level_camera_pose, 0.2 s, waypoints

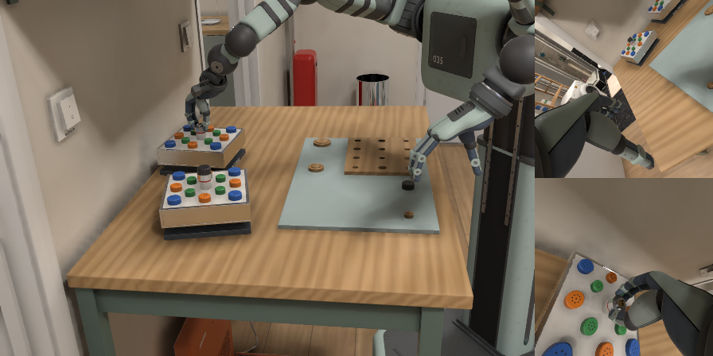R -192 459 1382, 0 100 1, -70 -1 72, 22, tips 11 22 104, 20 56 105, 5 58 106, -8 34 49. L 263 381 858, -1 100 0, 100 1 -4, 81, tips 13 10 103, 18 -89 104, 3 -89 105, -11 -90 102. Base. Camera 563, -2 40 91, 100 5 0
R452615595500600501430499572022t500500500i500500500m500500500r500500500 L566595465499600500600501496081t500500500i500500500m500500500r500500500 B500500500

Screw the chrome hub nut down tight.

R452615595501600501409500540025t501500500i500502500m500501500r500500501 L566595464499600500600501497081
